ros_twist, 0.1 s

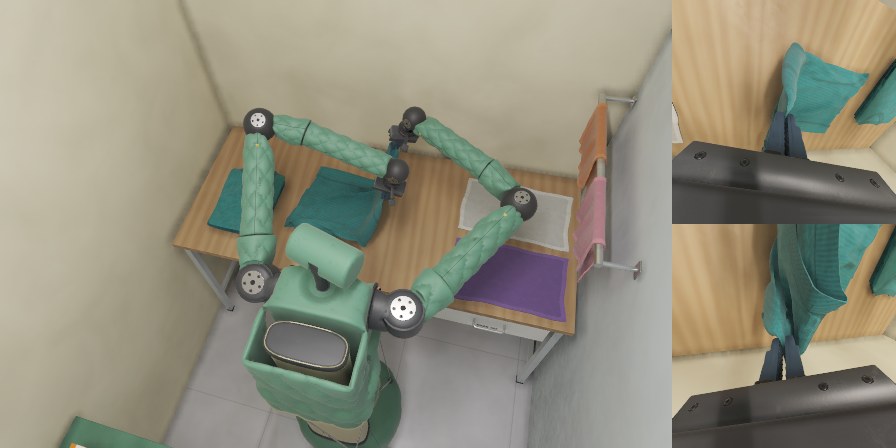R 836 -60 1118, 9 36 -93, -35 89 31, 6. L 575 -73 1127, 13 25 -96, 0 97 25, 2. Base. Camera -510 -339 2698, 49 22 -84, 27 -96 -10

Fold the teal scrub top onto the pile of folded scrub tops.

right_twist: {linear: {x: 0.001, y: -0.128, z: -0.156}, angular: {x: 0.15, y: 0.08, z: -0.15}}
right_gripper: {position: 0.007}
left_twist: {linear: {x: -0.005, y: -0.126, z: -0.156}, angular: {x: 0.10, y: -0.02, z: 0.07}}
left_gripper: {position: 0.000}
cmd_vel: {linear: {x: 0.000, y: 0.000}, angular: {z: 0.00}}
